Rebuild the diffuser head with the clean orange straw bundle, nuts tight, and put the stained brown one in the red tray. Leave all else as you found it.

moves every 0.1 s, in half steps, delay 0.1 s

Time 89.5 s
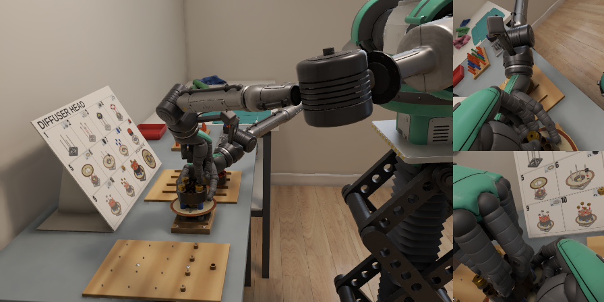C520 R478604460492550414400499509035t518512625i516580625m506544572r490541564l479539558e566568558 L483590459500600499496499400008t515466624i523443625m506442625r490460559l479460554e538525381

L498500499502410501500r500499498l500499498
L498500499502422501500l500499498
L498500499501430498500r499499498e507460488
L500500500501432498500l500499499e500458500
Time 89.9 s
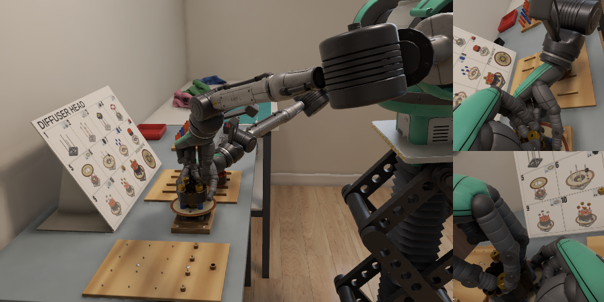C520 R478604460492550414400499509035t518512625i516580625m506544572r490541564l479539558e566568558 L483590459500600500552500414007t515465623i524443625m506443625r490459557l479459552e541516374

L500500500501430498500
L500500500500428500500t502490497i498507497r500498499
L500502500498424499500
L499500502498412499500e479514532
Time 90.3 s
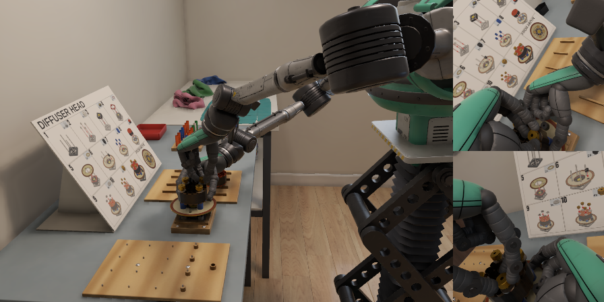C520 R478604460492549414400499509035t518512625i516579625m506544572r490541564l479539558e566568558 L483590459500600500583500444007t514465623i523442625m506443625r490458556l478458551e541513375

L497500500500396500500
L497500500499386502500e460514569
L498500499499382502500
L498500499497382500500e458518596
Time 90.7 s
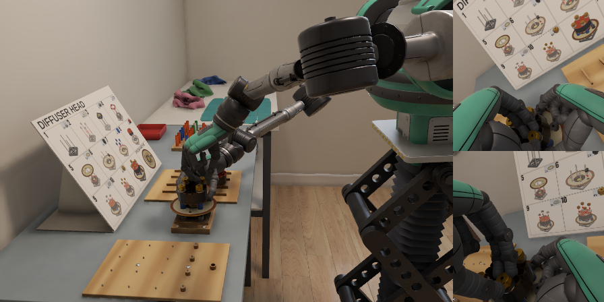C520 R478604460492550414400499509035t518512625i516580625m506544572r490541564l479539558e566568558 L482590460499600501597500525007t515466624i523443625m506444625r490457556l478458551e534517387

L498502499498382499500
L500500500498382499500e474530596
L500500500498382499500t502488496i499506498m500504498
L500502500500382497500e487514593
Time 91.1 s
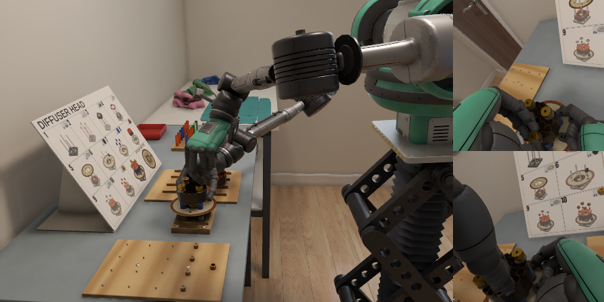C520 R478604460492550414400499509035t518512625i516580625m506544572r490541564l479539558e566568558 L482590459498600501547500588008t514466624i523444624m506444624r490457556l478458551e528523406

L501502498500382497500e492496587
L500500500500382497500e498500577
L500500500500382497500e503514568
L500500500500412497500t501494498i500502499m500502499
